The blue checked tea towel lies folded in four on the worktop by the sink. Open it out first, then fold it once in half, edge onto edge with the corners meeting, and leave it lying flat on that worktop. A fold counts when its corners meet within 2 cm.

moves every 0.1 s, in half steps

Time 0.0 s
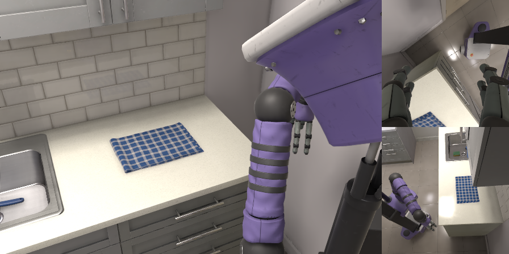C534 R590693518500600500487500401126t518426647i518574647m482574647r482426647e546619448

hold
R488502506500492500500t500506500i500494500m500494500r500506500
R471506515500478500500t500512500i500489500m500489500r500511500
R457508522500470500500t500511500i500489500m500489500r500511500
R453508522500466500500t500509499i500489499m500489499r500511499
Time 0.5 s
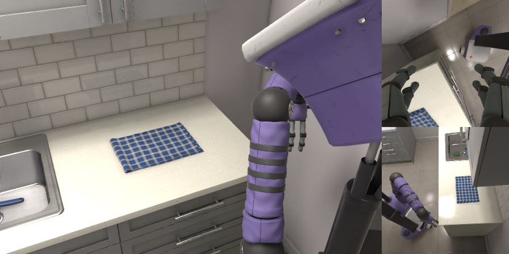C534 R583694521500600500504500400108t518438647i518562647m482562647r482438647e545620448

R453508522500466500500t500506500i500489500m500489500r500511500
R451508524500466500500t500505500i500489500m500489500r500511500
R451508526500466500500t500506500i500488500m500488500r500512500
R453508524500466500500t500507500i500489500m500489500r500511500
R453506524500466500500t500508500i500489500m500489500r500511500
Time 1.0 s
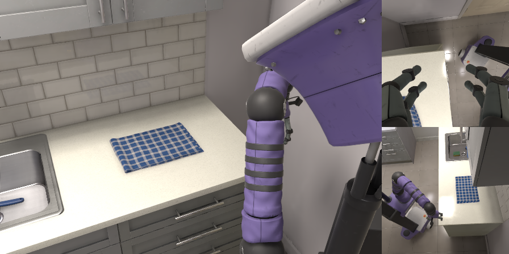C534 R570697528500600500536500407082t518448647i518545647m482545647r482455647e541621451

R453506524500466500500t500508500i500488500m500488500r500512500
R453508524500466500500t500508500i500488500m500488500r500512500
R453508524500466502500t500509500i500488500m500488500r500512500
R453508524500466502500t500509500i500488500m500488500r500512500
R453508522500466500500t500511500i500488500m500488500r500512500
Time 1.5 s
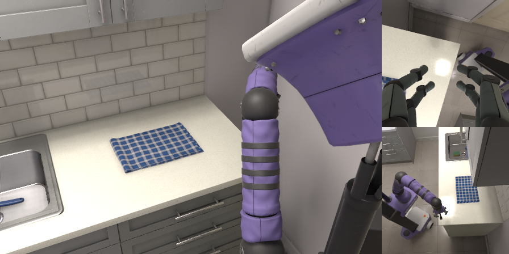C534 R557699534500600499565500424051t518461647i518528647m482528647r482472647e538623454

R453508522502468500500t500512500i500494500m500494500r500506500
R451508524502466500500t500512500i500494500m500494500r500506500
R453508524500466500500t500512500i500496500m500496500r500504500
R453508524500466500500t500503499i500493498m500493498r500507498e497512518
R453508524500466500500t500510497i500482494m500482494r500518494
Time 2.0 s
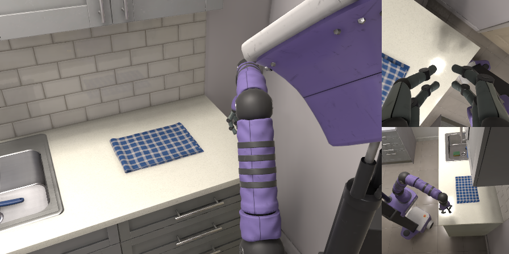C534 R543701541500600500586500449026t518476646i518519646m482519646r482481646e536626458

R455508524500466500500t500502500i500499500m500499500r500501500
R453510524500466500500t500508499i500492498m500492498r500508498
R451508524500466502500t500499502i500509503m500509503r500491503
R453508524500466502500t500499501
R453510524500466500500
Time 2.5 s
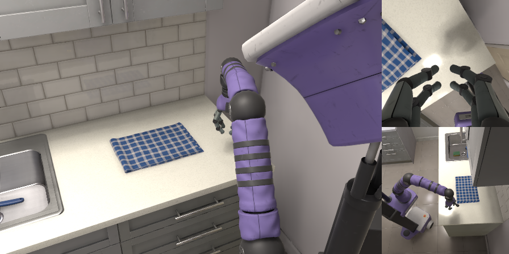C534 R530704548500600500598500479022t518480647i518518646m482518646r482482646e532631465

R453512522500468500500
R453512522500468500500
R455514524502466500500
R455516524502466500500
R455518522500466500500
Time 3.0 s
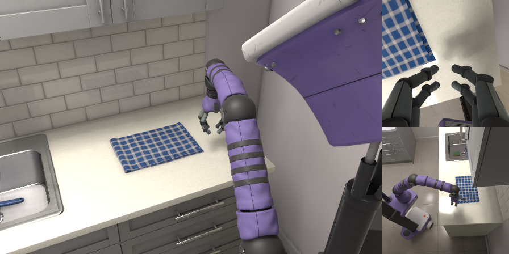C534 R517708554501600500599499512024t518480647i518520647m482520647r482480647e528637471

R455518522500466500500
R455520522500466500500
R457522522500466502500
R457524522500474502500
R459524522500486500500
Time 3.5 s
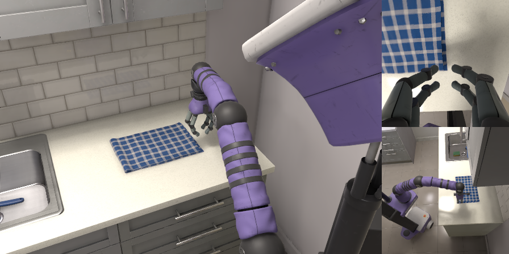C534 R505714560500600500592500539024t518480647i518520647m482520647r482480647e523647478

R469518515500494500500
R486510507
hold
hold
R500502500
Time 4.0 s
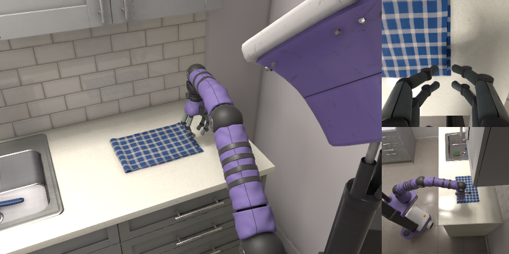C534 R502716561500600500591500541024t518480647i518520647m482520647r482480647e521651481

R498516498
R496534496
R494546494
R494552494
R496544498
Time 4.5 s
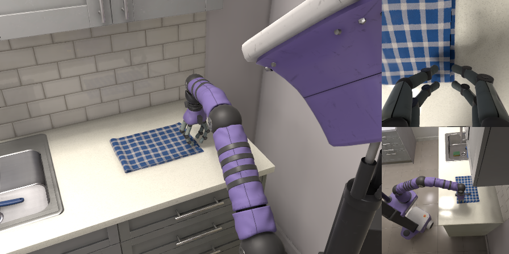C534 R500727560500600500591500541024t518480647i518520647m482520647r482480647e520651481

R498530500
R500514498
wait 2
R500500500
hold
R498504500
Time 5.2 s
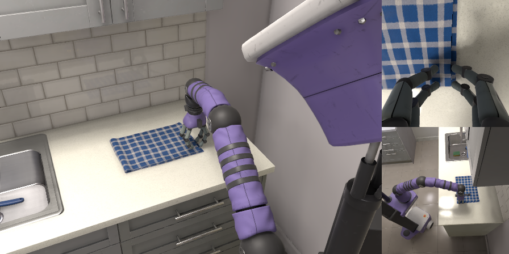C534 R500730560500600500591500541024t518480647i518520647m482520647r482480647e520652481

R496508498
R496510498
R498510500
R500512500e506502504
R500510500e508502502
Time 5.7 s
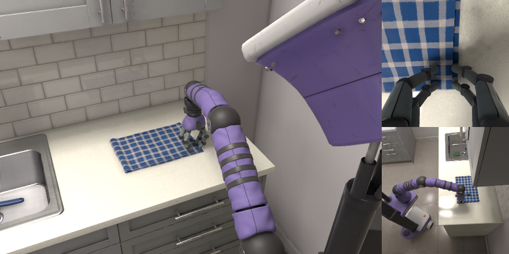C534 R499733560500600500591500541024t518480647i518520647m482520647r482481646e520652481

R502512500
R502516500
R500500500
hold
Rr500499501
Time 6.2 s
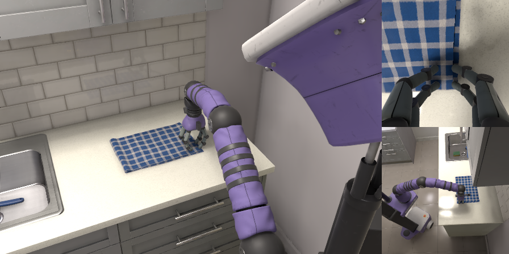C534 R499733560500600500591500541024t518480647i518520647m482520647r482481646e520653481

R502500500
Rr500498501
hold
R508502498
R522502493
R538502489
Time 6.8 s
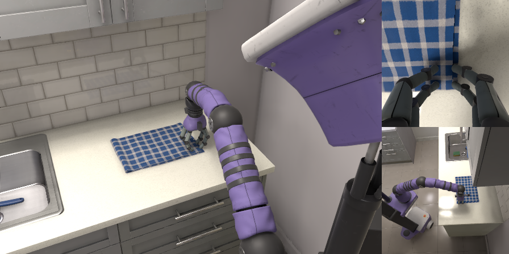C534 R501732559500600500591500541024t518480647i518520647m482520647r482479647e521651481

R551504482
R563504478r500500501
R575504475
R579504475
R581504473
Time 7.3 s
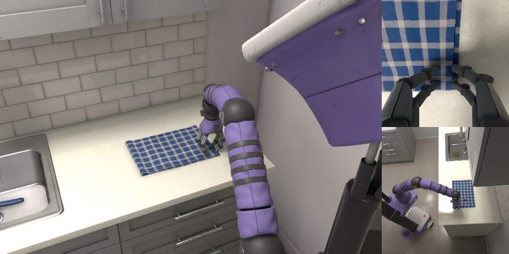C534 R518732554499600500591501540024t518480647i518520647m482520647r482479647e530642476

R581504473r500501501
R579504473r500501500
R579504473
R579504473r500501500
R579504473
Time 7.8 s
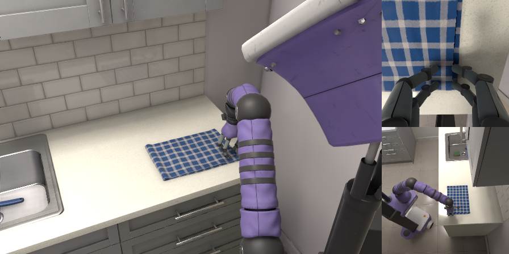C534 R539732546499600500591501540024t518480647i518520647m482520647r482480647e539636471

R579504473
R577504475
R571504477
R559504480
R545504484r500501501
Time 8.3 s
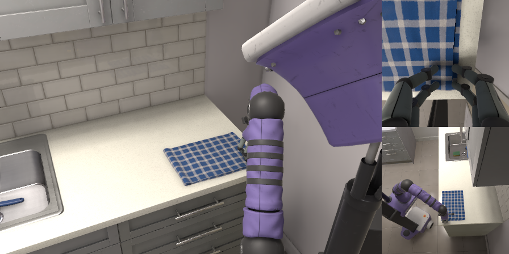C534 R558732540499600500591501540024t518480647i518520647m482520647r482480647e546633467

R530504489
hold
Rr500501500
hold
hold
R495482516502500498500
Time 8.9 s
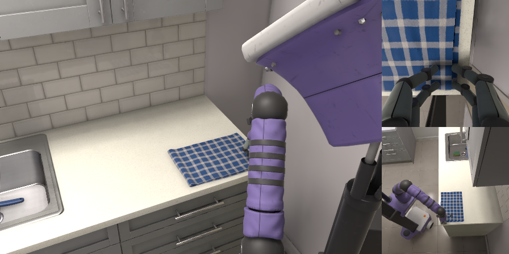C534 R561733539500600500591501540024t518480647i518520647m482520647r482481646e548632466

R487468536502498498500
R478470559r500499500
R473478573
R475488569
R480494553
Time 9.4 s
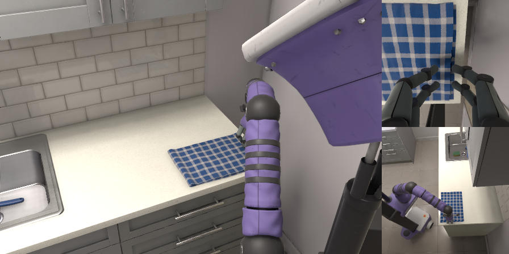C534 R555726554500600500591499541024t518480647i518520647m482520647r482480647e545640475

R489496528
R496498510
hold
hold
R500512500500504500500
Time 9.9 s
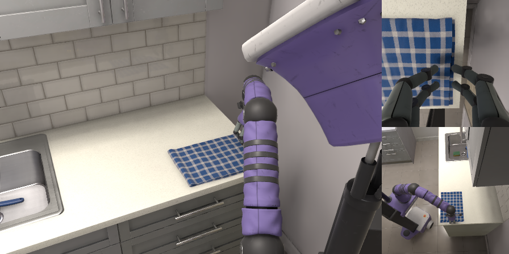C534 R554726558501600500591499541024t518480647i518520647m482520647r482480647e544643477

R498522502500508500500
R498528504500506502500
R498526502500504502500
R498520500500504500500
R498512502
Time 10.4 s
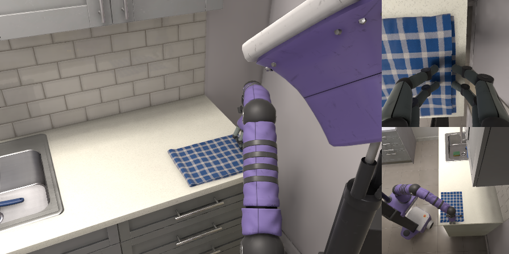C534 R553732559500600500593500536024t518480647i518520647m482520647r482480647e544646479

R500506502
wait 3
R500504500
hold
R500504500
R500506500t500503500i500497500m500497500r500502500
Rt500505500i500495500m500495500r500505500
Rt500505500m500495500
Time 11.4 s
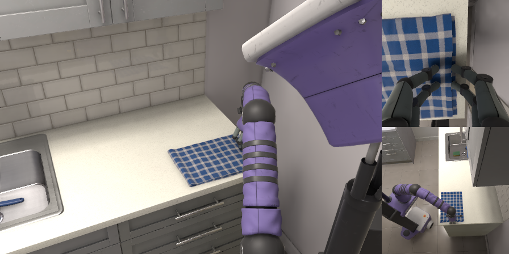C534 R553733559500600501593500536020t518482647i518518647m482518647r482481646e544646480

Rt500505500i500495500m500495500
Rt500505500i500495500m500495500r500504500
Rt500505500i500494500m500494500r500504500
Rt500506500i500494500m500494500r500505501
Rt500506499i500493499m500494499r500505500
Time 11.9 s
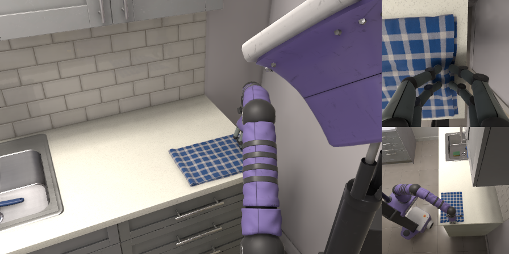C534 R553733559500600501593500536012t518487648i518514648m482513648r482485647e544646479

R502506500t500501499i500492499m500493499r500506500
Ri500496498m500492499r500502499
hold
Rm500492499
R500504498t500504499i500494498m500493497r500506498
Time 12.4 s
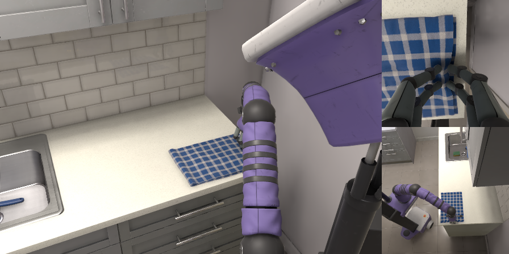C534 R553732559500600501593500536010t518486647i518512647m482509648r482485647e544646479

Rt500509496i500486495m500486493r500514495
Rt500514494i500480491m500480489r500521491
R500506500t500513494i500480490m500479489r500521491
hold
hold
hold
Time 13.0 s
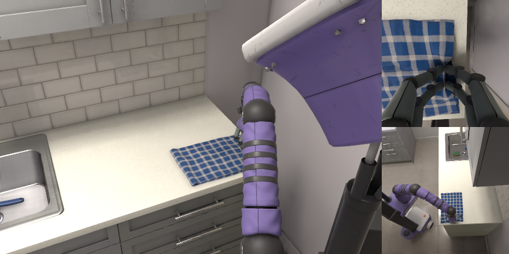C534 R553733559500600501593500536000t518491645i518507645m482506646r482490645e544646479

R496480498
R490460496498498500500
R488448494
R488450494
R494468496
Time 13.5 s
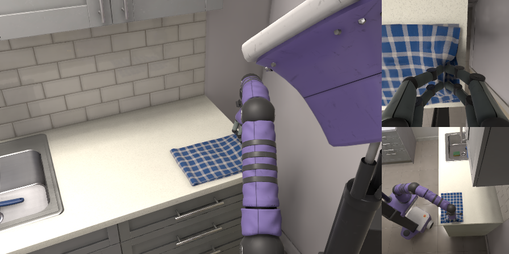C534 R551723558500600500593500537000t518491645i518506645m482506646r482490646e543643477

hold
R500500500
hold
R498496498
R490478494
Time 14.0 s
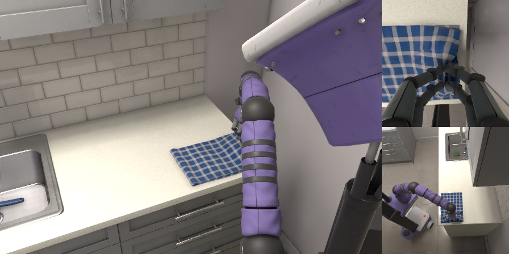C534 R550721557500600500593500537000t518491645i518506645m482506646r482490646e542642476

R480456491500502500500
R468436487
R461424483
R455418480
R449414478500498500500
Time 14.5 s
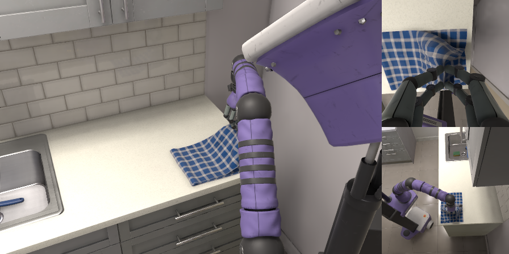C534 R540701553500600500593500536000t518491645i518506645m482506646r482490646e538636471

R443414476
R437418474
R433424472
R429428471
R423434469498498500500
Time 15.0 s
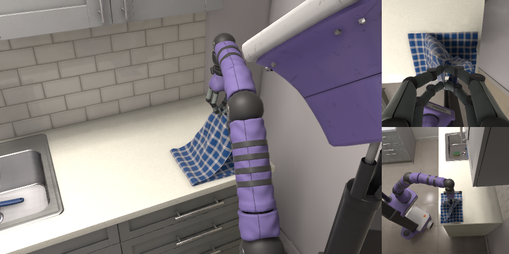C534 R522680545500600500593500537000t518491645i518506645m482506646r482490646e531631464

R419440467
R417450465
R413456461
R409466461
R406476459
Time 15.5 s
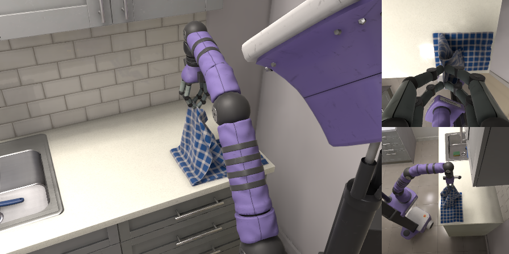C534 R497668535500600500593500538000t518491645i518506645m482506646r482490646e521629460

R406486457500498502500
R406494453e473494479
R408506453e473494479
R410516451
R410524449
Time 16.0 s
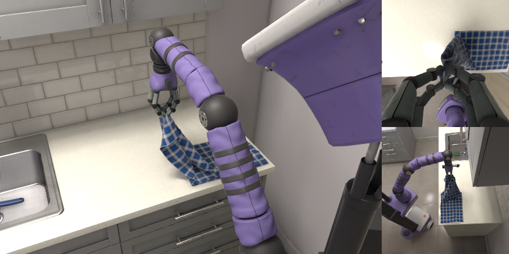C534 R471669522500600500592500538000t518491645i518506645m482506646r482490646e513627453

R414530449500498500500
R420540449
R424548449
R428554449
R432562448
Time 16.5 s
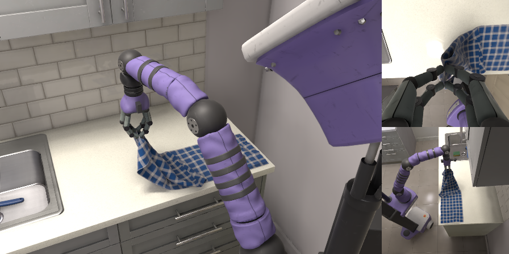C534 R450682508500600500592500539000t518491645i518506645m482506646r482490646e505626446

R434566450500498502500
R436568456
R437574464
R435576472
R435578484500498500500
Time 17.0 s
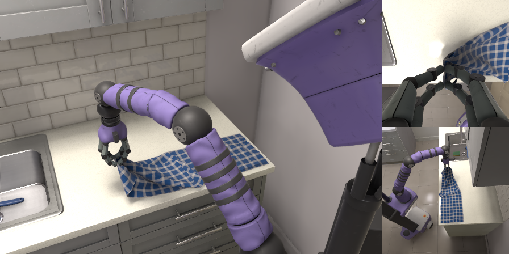C534 R431702498500600500592500540000t518491645i518506645m482506646r482490646e496630444

R438582496e455544524
R444584504
R452584506
R462574505
R472564503
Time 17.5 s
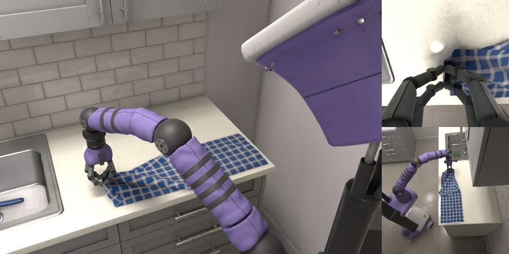C534 R418725498500600500591500541000t518491645i518506645m482506646r482490646e484643449

R480548503
R486532503m500481490
R494516502t500506497i500489494m500488493r500512494
Rt500498500i500501499m500501498r500502499
Rt500493501i500510501m500510500r500494501
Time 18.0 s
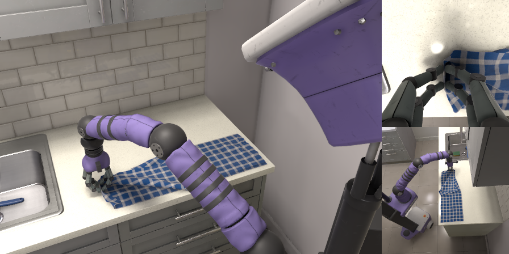C534 R416731499500600500591500541001t518490645i518507645m482507646r482491645e480647451

Rt500492502i500511502m500511501r500492502
Ri500510502m500510502
Ri500504501m500505501
Rr500499500
hold
hold
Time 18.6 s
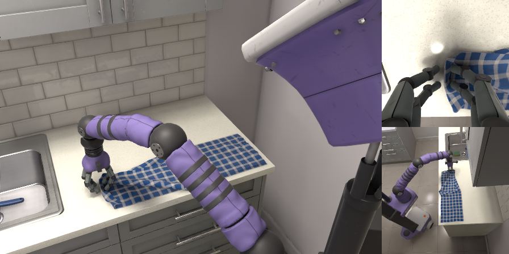C534 R416731499500600500591500541018t518483647i518517647m482517647r482483647e480647451

R498482498500496500500t500496500i500505500m500505500r500495500
R496464496500488500500t500490500i500511500m500510500r500489500
R496460494500478500500t500488500i500512500m500512500r500488500
R498468496500470498500
R500472496500468500500
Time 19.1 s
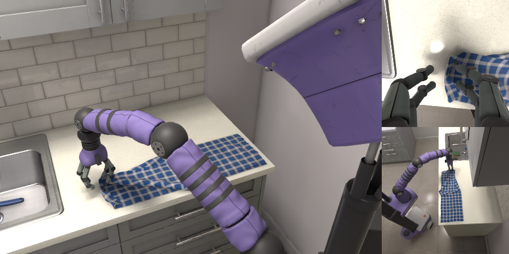C534 R415723498500600500582500557042t518470647i518529647m482529647r482471647e481646450

R500476494500466500500
R502474494500466500500
R504476492500468500500
R506476490500468500500
R508480488500466500500
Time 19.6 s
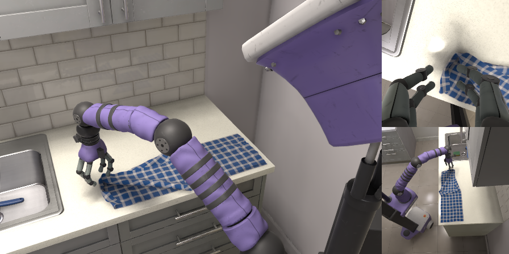C534 R416716496500600500560500580044t518470647i518530647m482530647r482471647e484643450

R509484486500466500500
R513486483500466500500
R515490483500468500500e524480499
R517494483500468500500
R517496483500466500500
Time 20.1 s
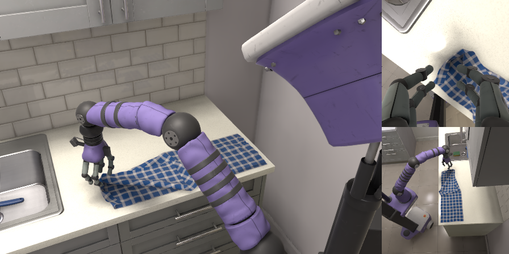C534 R419713491500600500532500595044t518470647i518530647m482530647r482471647e489637448

R517500481500466500500
R519502481500466500500
R517504481500468500500
R517504481500468500500
R517506481500466500500
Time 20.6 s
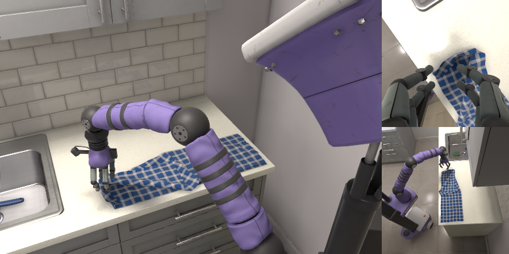C534 R424714486500600500500500600044t518470647i518530647m482530647r482471647e494632446

R515506481500466500500
R515508481500468498500
R515510481498468498500
R515512481498468500500
R517516479500470500500
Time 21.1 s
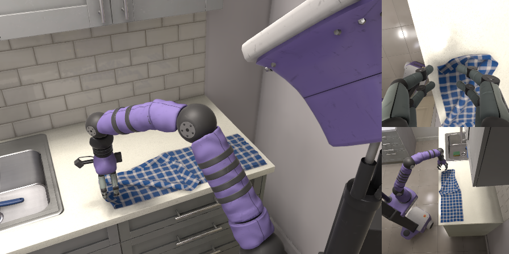C534 R428717481500600500469500595044t518470647i518530647m482530647r482471647e499629445

R517518477500474500500
R511510486500484500500
hold
hold
R513498520
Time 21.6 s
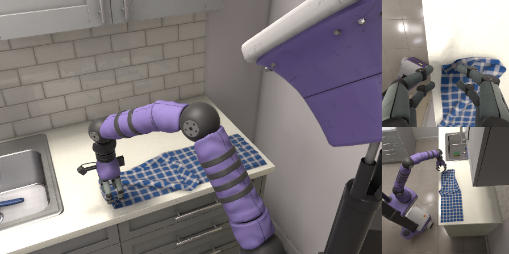C534 R431719479500600500459500591044t518470647i518530647m482530647r482470647e501627444

R530498541
R544496560
R553494570
R557494576e531504531
R557496580
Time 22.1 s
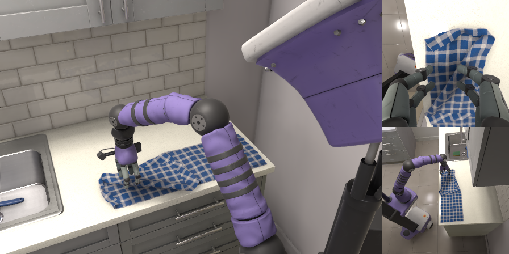C534 R444718497500600500460500591044t518470647i518530647m482530647r482470647e507628450

R559498580
R559500578
R559504580
R559510580
R557516574500500500500
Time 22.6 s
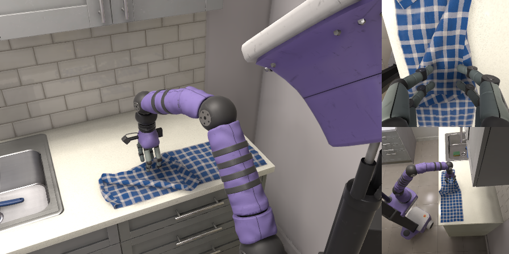C534 R460720519500600500460500591044t518470647i518530647m482530647r482470647e513631459

R553518568
R544518556
R534514543
R517508523
hold
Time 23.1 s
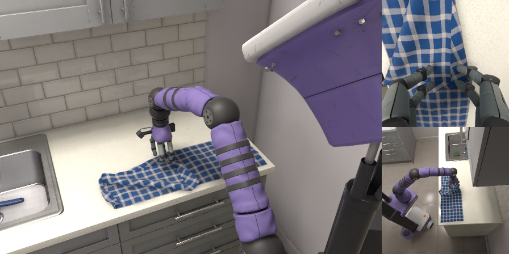C534 R469724531500600500460500591044t518470647i518530647m482530647r482470647e516636466

hold
R500498498
hold
hold
R502514500
R502528500
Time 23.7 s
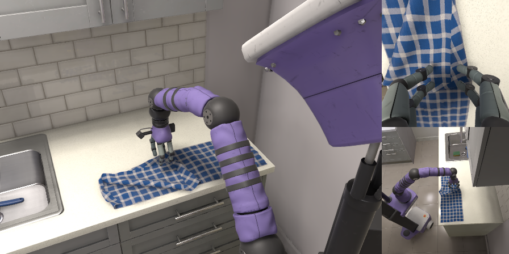C534 R469725530500600500459500591044t518470647i518530647m482530647r482470647e516636466

R502534500
R502532500
R502526500e506506510
R502518502
hold
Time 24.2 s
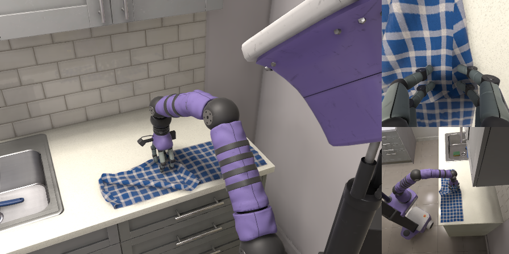C534 R470732530500600500460500591044t518470647i518530647m482530647r482470647e516638469

R500502500
hold
Rr500499500
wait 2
R500502500
R500504500
hold
Rr500499500
R500504500t500504500i500497500m500496500r500502500
Rt500506500i500494500m500494500r500505500
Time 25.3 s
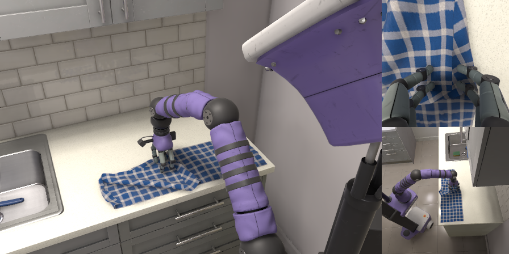C534 R470733531500600500459500591041t518471647i518529647m482529647r482471646e516639469

hold
Rt500506500i500494500m500494500r500505500
Rr500505500
Rr500505500
R500506500t500505498i500494498m500494498r500505499
